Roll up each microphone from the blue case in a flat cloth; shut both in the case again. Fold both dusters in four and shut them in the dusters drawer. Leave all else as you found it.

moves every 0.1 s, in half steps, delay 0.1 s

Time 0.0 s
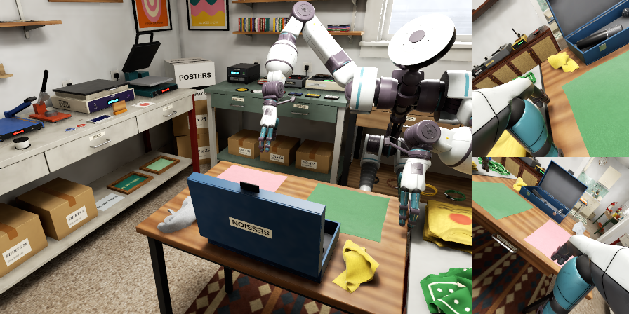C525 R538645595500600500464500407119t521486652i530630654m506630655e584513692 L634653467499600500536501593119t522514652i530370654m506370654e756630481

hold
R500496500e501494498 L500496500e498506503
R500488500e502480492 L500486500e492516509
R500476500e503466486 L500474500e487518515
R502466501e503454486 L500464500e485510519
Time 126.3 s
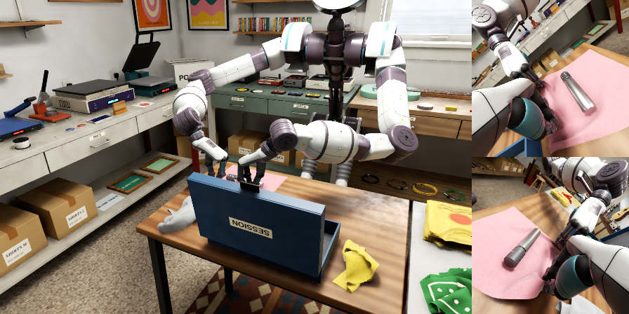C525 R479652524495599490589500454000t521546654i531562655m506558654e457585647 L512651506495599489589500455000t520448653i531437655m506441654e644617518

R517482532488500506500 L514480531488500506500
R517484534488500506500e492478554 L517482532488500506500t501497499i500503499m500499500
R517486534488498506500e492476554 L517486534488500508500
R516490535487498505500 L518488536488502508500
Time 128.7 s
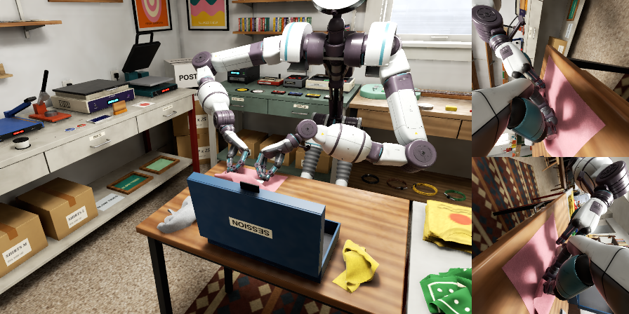C525 R495659554468569436589500455000t521546654i531563655m506558653e458571696 L528658537467570436589500454000t520448653i531435655m506436654e677640538

hold
hold
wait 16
Li500502500
Lt501498499
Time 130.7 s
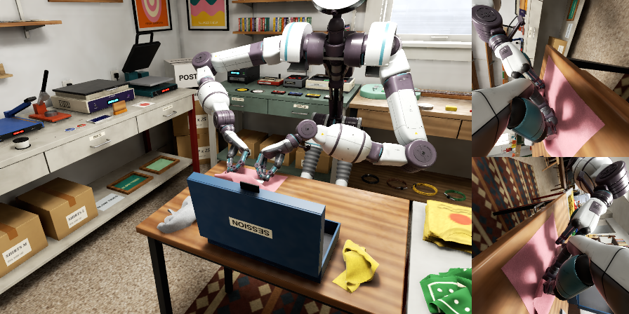C525 R495659554468569436589500455000t521546654i531563655m506558653e458571696 L528658537467570436589500454000t520448653i531435655m506436654e677640538

hold
Li499501499
Li499502499
hold
hold
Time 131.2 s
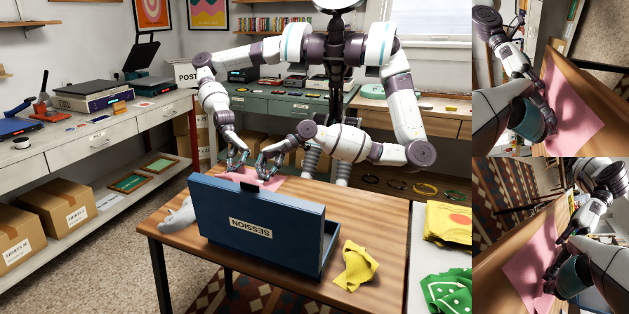C525 R495659554468569436589500455000t521546654i531563655m506558653e458571696 L528658537467570436589500454000t520449652i530435655m506436654e677640538

Li500502499
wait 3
L501492502502500499500i500501500
L501484502505500497500t501505501i500494501m500494501
L501472502512500494500t501519501i501481501m500486501
L497464499518500491500t501526501i501477501m500473501
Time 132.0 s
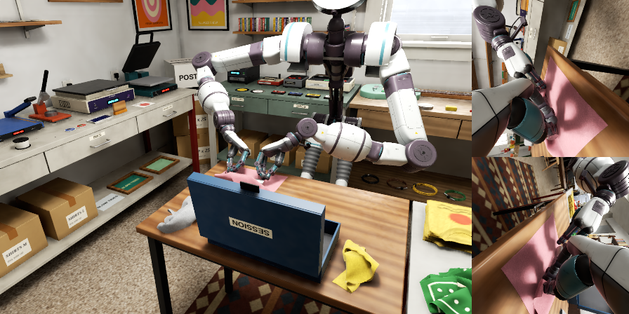C525 R495659554468569436589500455000t521546654i531563655m506558653e458571696 L528656537468572438589500454000t521451653i531431655m506432655e677639537

L491460491525500487500t500522499i500479499m500480499
L483464484528500484500t500512499i499489499m500487499
L473472474529500483500
L465478466532500483500
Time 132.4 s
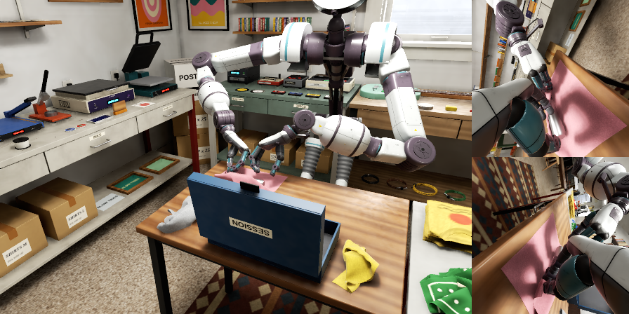C525 R495659554468569436589500455000t521546654i531563655m506558653e458571696 L526649536475583451589500454047t521476653i531408655m506409654e670634530

L462484461532498483500t500500501i499500500
L459484460532500483500
R500500500 L459494460530500484500
L457498457530500484500
